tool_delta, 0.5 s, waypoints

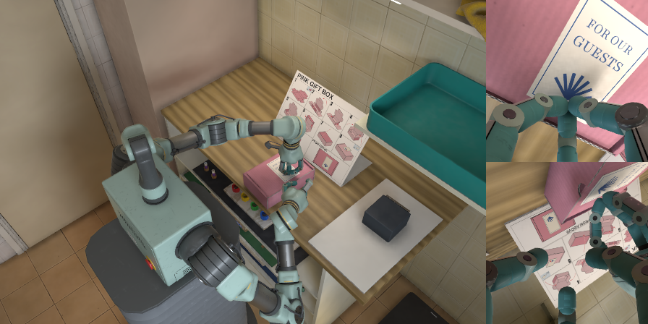R 155 1250 954, 35 39 86, -28 -83 49, 40, tips 0 -28 146, 24 14 147, -24 14 146. L 121 1297 1067, 0 100 0, -13 0 99, 1, tips 0 10 145, 7 -3 144, -6 -3 145. Base. Camera 2191, -4 76 65, 100 5 0

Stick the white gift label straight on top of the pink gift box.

R501501499500500500501t500500500i500500500m500500500 L553575447500500500539t500518502i517489502m482490502 B500500500
